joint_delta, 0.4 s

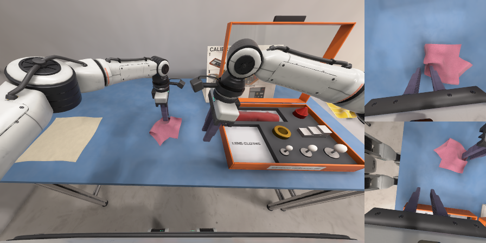R joints 88 35 -79 110 94 -92 -14, 411 -88 122, 0 14 -99, 100 -2 0, 34. L joints 94 6 -113 49 108 -76 -51, 597 85 23, 0 0 -100, -100 2 0, 30. Torso joints 350. Base. Head 0 48. Camera 149 0 477, 67 0 -74, 0 -100 0

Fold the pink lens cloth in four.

L507503504504501493506500 B500500500
